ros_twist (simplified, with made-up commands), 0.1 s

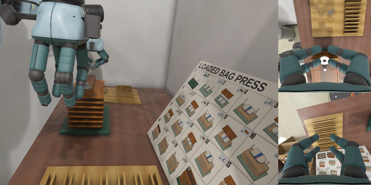R 429 -316 230, 0 0 -100, 9 100 0, 25, tips 19 -21 130, 19 21 131, -19 21 131, -19 -21 131. L 399 261 179, 0 29 -96, 100 -1 0, 12, tips 19 14 109, 19 -14 109, -19 -16 110, -19 16 110. Base. Camera 517 -639 333, 10 96 -27, 99 -7 10

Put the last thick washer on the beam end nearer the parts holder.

right_twist: {linear: {x: 0.000, y: 0.000, z: 0.000}, angular: {x: 0.00, y: 0.00, z: 0.00}}
right_gripper: {position: 0.026}
right_thumb: {thumb_x: 0.000, thumb_y: 0.000, thumb_z: 0.000}
right_index: {index_x: 0.000, index_y: 0.000, index_z: 0.000}
right_middle: {middle_x: 0.000, middle_y: 0.000, middle_z: 0.000}
right_ring: {ring_x: 0.000, ring_y: 0.000, ring_z: 0.000}
left_twist: {linear: {x: 0.003, y: -0.024, z: -0.006}, angular: {x: -0.27, y: 0.03, z: 0.00}}
left_gripper: {position: 0.012}
left_thumb: {thumb_x: 0.000, thumb_y: 0.000, thumb_z: 0.000}
left_index: {index_x: 0.000, index_y: 0.000, index_z: 0.000}
left_middle: {middle_x: 0.000, middle_y: 0.000, middle_z: 0.000}
left_ring: {ring_x: 0.000, ring_y: 0.000, ring_z: -0.010}
cmd_vel: {linear: {x: 0.000, y: 0.000}, angular: {z: 0.00}}
